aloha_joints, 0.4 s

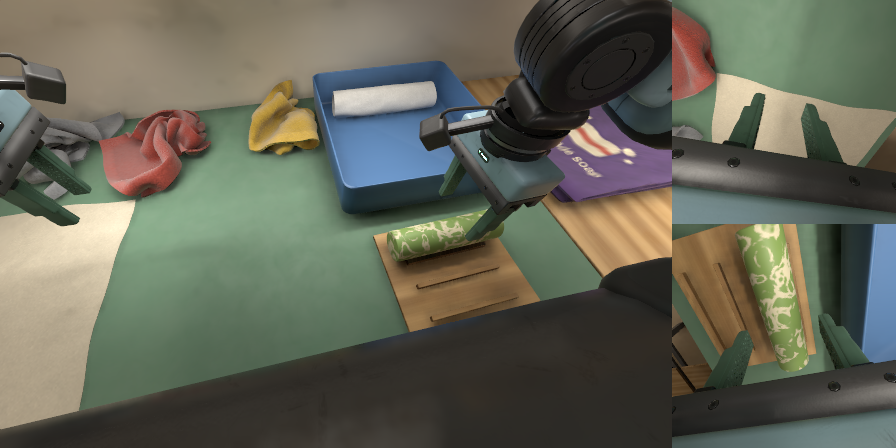R joints 137 59 -91 134 102 -93 -17, 380 -235 97, 0 0 -100, 100 3 0, 70. L joints 132 56 -82 112 100 -102 -33, 475 278 136, 1 1 -100, -100 1 -1, 40. Torso joints 306. Base. Head -12 58. Camera 212 -15 392, 52 -11 -85, -21 -98 0
[2.309, 0.984, -1.439, 1.959, 1.741, -1.780, -0.581, 0.36, 2.389, 1.037, -1.590, 2.336, 1.784, -1.617, -0.300, 0.64, 0.306, 0.000, 0.000, 0.000, -0.210, 1.011]

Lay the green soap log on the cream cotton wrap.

[2.306, 0.984, -1.441, 1.959, 1.739, -1.778, -0.582, 0.36, 2.377, 1.038, -1.615, 2.344, 1.756, -1.595, -0.298, 0.64, 0.307, 0.000, 0.000, 0.000, -0.209, 1.010]
